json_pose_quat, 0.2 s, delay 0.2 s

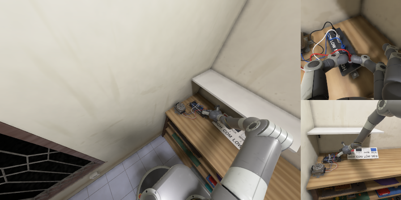R 789 299 73, 40 69 -61, 82 -56 -9, 5, tips 0 -18 158, 30 94 176, 0 10 160, -30 95 176. Base. Camera -14 216 953, 38 49 -78, 79 -61 0
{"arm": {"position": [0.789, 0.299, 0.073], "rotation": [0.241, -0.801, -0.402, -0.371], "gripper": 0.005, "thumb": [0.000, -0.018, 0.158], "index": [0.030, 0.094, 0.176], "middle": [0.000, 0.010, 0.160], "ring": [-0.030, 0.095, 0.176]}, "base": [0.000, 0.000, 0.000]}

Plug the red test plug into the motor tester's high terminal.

{"arm": {"position": [0.788, 0.299, 0.067], "rotation": [0.241, -0.802, -0.402, -0.371], "gripper": 0.000, "thumb": [0.000, -0.003, 0.149], "index": [0.030, 0.095, 0.176], "middle": [0.000, -0.013, 0.144], "ring": [-0.030, 0.094, 0.177]}}
